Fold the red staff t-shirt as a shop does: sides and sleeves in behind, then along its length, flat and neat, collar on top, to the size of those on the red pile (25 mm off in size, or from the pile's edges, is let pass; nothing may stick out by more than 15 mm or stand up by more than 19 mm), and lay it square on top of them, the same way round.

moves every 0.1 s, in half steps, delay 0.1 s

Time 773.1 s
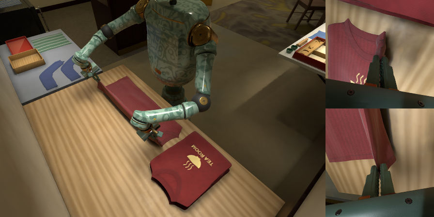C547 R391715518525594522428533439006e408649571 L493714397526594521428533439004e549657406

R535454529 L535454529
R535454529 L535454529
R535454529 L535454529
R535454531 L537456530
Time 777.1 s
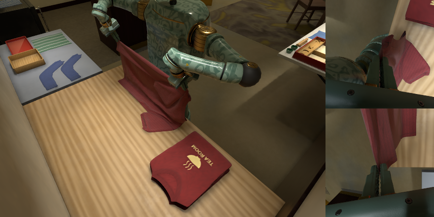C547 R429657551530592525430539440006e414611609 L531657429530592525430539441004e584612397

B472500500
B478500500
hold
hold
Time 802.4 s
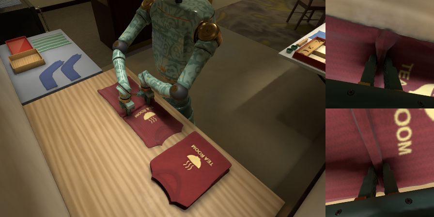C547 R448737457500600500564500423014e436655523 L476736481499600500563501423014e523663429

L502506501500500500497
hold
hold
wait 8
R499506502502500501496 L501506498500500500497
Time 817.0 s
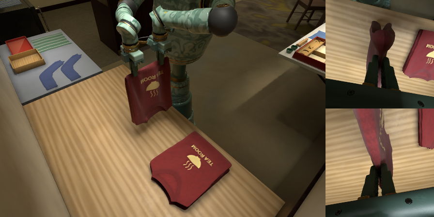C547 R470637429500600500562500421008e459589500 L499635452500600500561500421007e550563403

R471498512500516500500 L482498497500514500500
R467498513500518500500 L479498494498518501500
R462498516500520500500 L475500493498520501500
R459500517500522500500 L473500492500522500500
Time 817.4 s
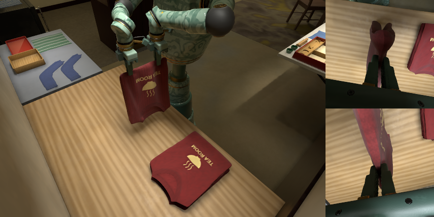C547 R464636431500600500553500415008e454589502 L495635451500600500553500415007e547564404

R459500517500524500500 L471500491500524500500
R459498517500524500500 L470498489499524502500
R459498517500524500500 L470498489499524502500
R462498516500524500500 L472498488500524500500
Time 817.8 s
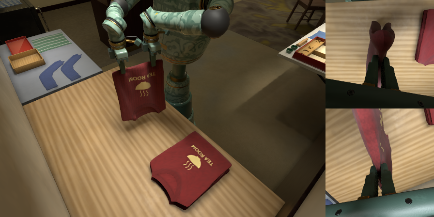C547 R456637435500600500538500407008e448590506 L489635448500600500538500408007e544565404

R462498516500524500500 L470500487500524500500
R462498516500524500500 L470498487500524500500
R463500514500524500500 L469498487500524500500
R464500515500522500500 L469500485499524502500
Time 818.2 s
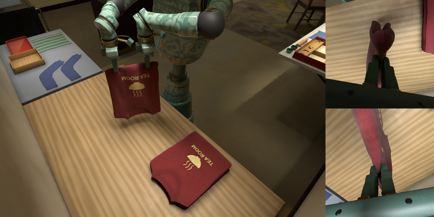C547 R446637438500600500519500402008e442590510 L482635445500600500519500402007e540568405

R464498515500524500500 L469500485499524502500
R467498513500524500500 L469498485500524500500
R467498513500524500500 L468498482500524500500
R469498512500524500500 L466498482499524502500
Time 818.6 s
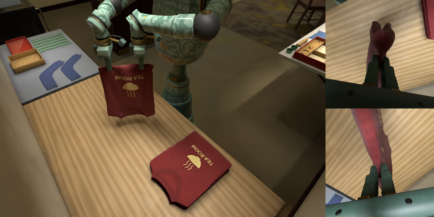C547 R439637440500600500504500400008e439589512 L476635442500600500504500400007e538569406

R469498512500524500500 L466500482499524502500
R471498512500524500500 L468500480498524501500
R472498510499524502500 L466498480498524501500
R472498510498526501500 L464498479498524501500
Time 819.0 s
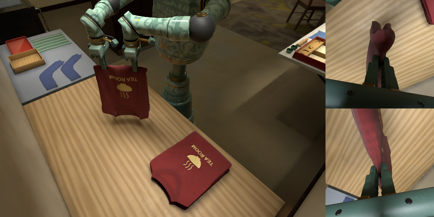C547 R433637443500600500486500401008e436589515 L469635438500600500486500401007e534571407

R472498510498526501500 L464498481499526502500
R472498510498524501500 L464498481497526503500
R472498509497524503500 L462498480497524503500
R475498507497524503500 L463500479497524503500
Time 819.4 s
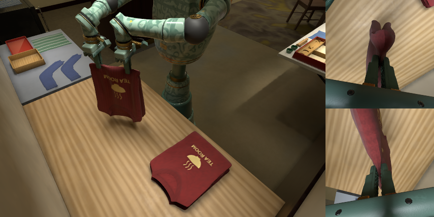C547 R427636445499600499468498405007e433589517 L461635433499600499468498405007e530574409

R475498507497524503500 L463498479497526503500
R477498508497526503500 L463498479494526505500
R479498506495526503500 L460498480494524505500
R477498506495524503500 L460498480494524505500
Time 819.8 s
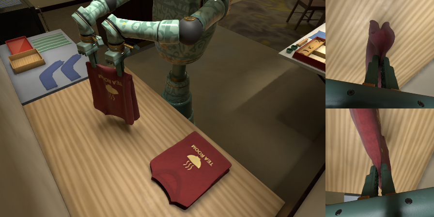C547 R421636446496600497451495413007e431588519 L453635428497600497451496413007e525576412

R477500506495524503500 L460496480494526505500
R480498504495526503500 L461498478494526505500
R482498503495524503500 L463498479494522505500
R483498501495520503500 L466498482494520505500
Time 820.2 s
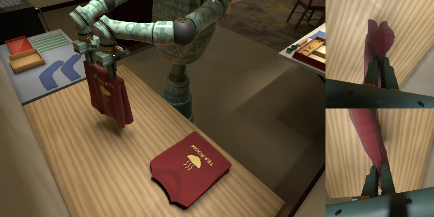C547 R416636447494600494436491423007e429588521 L445635423493600494436491423007e520578415

R487498500495518503505 L471498485495518503500
R490498499497516503500 L474498488495516503500
R494498500497512503500 L480498490495512503500
R496498501498510501500 L486498492497510503500
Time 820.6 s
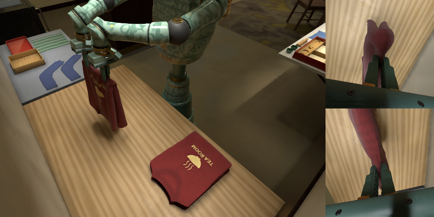C547 R413636447491599492427488433007e428588522 L438635420491599492427488433007e516580419

R498498501 L491498495498506501500
R498498499498504499500 L494498498498504499500
hold
R499498502
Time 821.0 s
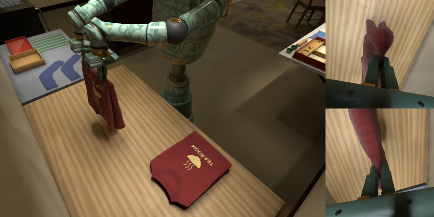C547 R412636446490599491424487437007e428588523 L435635418490599491424486437007e514580420

hold
hold
hold
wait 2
L503496503
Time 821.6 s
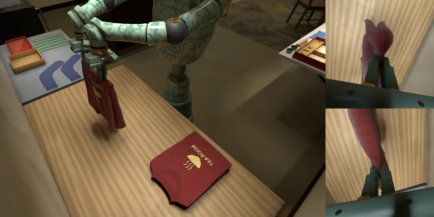C547 R412636446490599491423487437007e428588523 L435635418490599491424486437007e514580421

hold
L502498501
R502498501
hold
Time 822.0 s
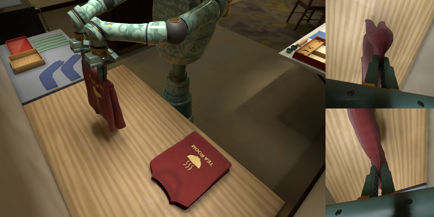C547 R412636446490599491423486437007e428588523 L436635418490599491424486437007e514580420

hold
R501498502
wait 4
R502498501
hold
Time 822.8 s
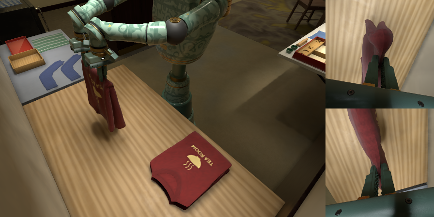C547 R412636447490599491423487437007e428588523 L436635418490599491424486437007e514580420

B500502500
B500506500
B500512500
B500518500
B500524500
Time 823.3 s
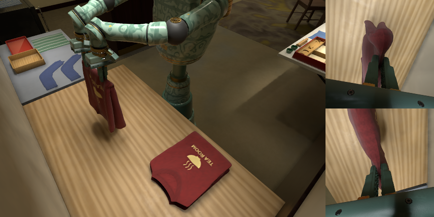C547 R414636444490599491423486437007e431588520 L437635416490599490424486437007e517580417

B500529501
B500534501
B500538500
B500543500
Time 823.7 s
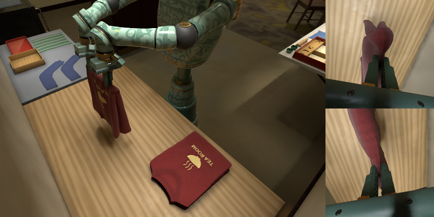C547 R421636436490599491424487437007e437588512 L445635408490599490424486437007e523580409

B500547500
B500550501
B500553501
B500555501
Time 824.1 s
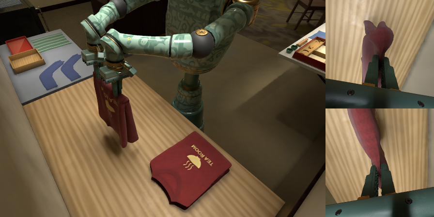C547 R434636421490599491424486437007e450588497 L457635392490599490424486437007e536580394

B500557500
B500559500
B500560501
B500560501
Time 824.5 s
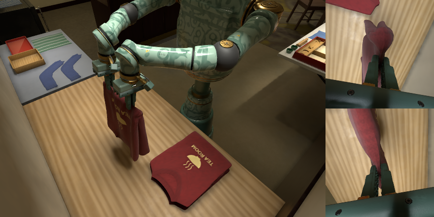C547 R450636402490599491424487437007e465588478 L473635374490599490424486437007e551580376

B500560501
B500559500
B500557500
B500555501
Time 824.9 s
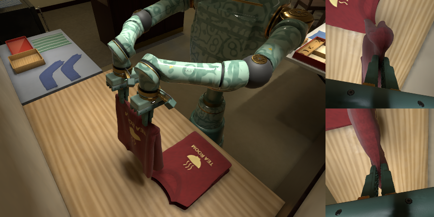C547 R467636382490599491424487437007e482588459 L490635354490599491424486436007e568580356

B500552501
B500549501
B500546500
B500541500
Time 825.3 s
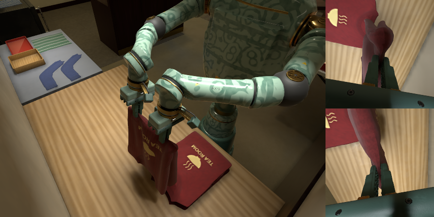C547 R481636365490599491424487436007e496588441 L505635337490599491424486436007e583580339

B500537500
B500532501
B500527500
B500522500
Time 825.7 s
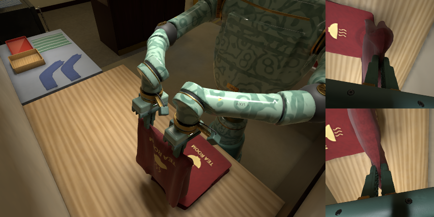C547 R492636352490599491424486436007e507588429 L515635324490599491424486436007e593580327

B500516500
B500510501
hold
hold
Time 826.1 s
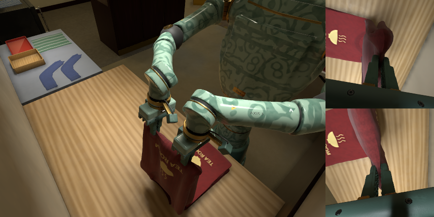C547 R497636346490599491424486436007e511588423 L520635319490599491424486436007e598580322

hold
hold
hold
hold
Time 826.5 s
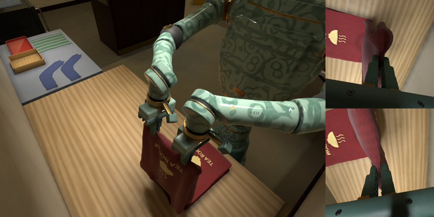C547 R496636347490599491424486436007e511588423 L520635319490599490424486436007e598580322

hold
hold
hold
hold
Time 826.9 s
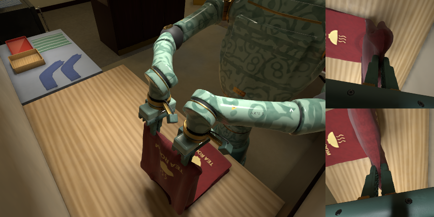C547 R496636347490599491424487436007e511588423 L520635319490599490424486436007e598580321

hold
hold
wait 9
R496498499499500502500 L494498498
R488498497499500504500 L487500496499502504500
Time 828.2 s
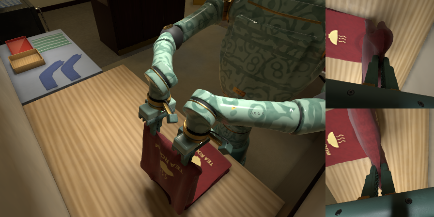C547 R496636347490599491424487436007e511588423 L520635319490599490424486436007e598580321

R477500493496502505500 L475502493496502505500
R467502490494502505500 L466502488494502507500
R464504489494502507500 L460502488494504507500
R465504490494504507500 L462504487494504507500
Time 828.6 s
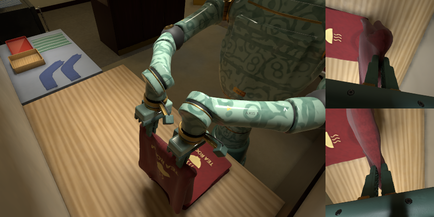C547 R492636345487599489424483437007e512588422 L515635317487599489424483437007e595581325

R470506489494504507500 L468506488494502507500
R476508491494502507500 L474508490494502507500
R481512492496500507500 L479512492494502507500
R483516493496500505500 L483516493496502507500
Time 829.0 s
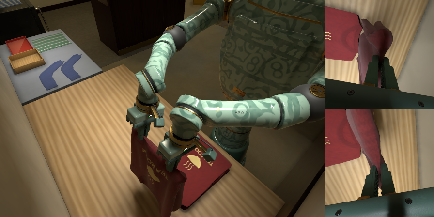C547 R485638343483597485424478439007e514588421 L508637314483597485424478439007e590582330

R487524494496502505500 L485524494496502505500
R489530495496502505500 L487530494496500505500
R491536495496500505500 L490536497
R494538498495500503500 L494538498497500503500
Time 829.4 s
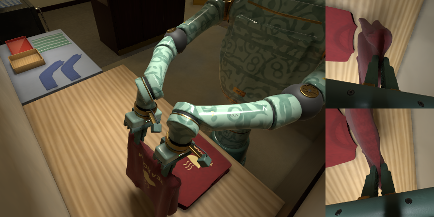C547 R482643341479596483424473440007e515590420 L505642312479596483424473440007e588585333

R498532499 L496530499497502503500
R500518500 L500518500
R502508501499500502500 L502508501
hold
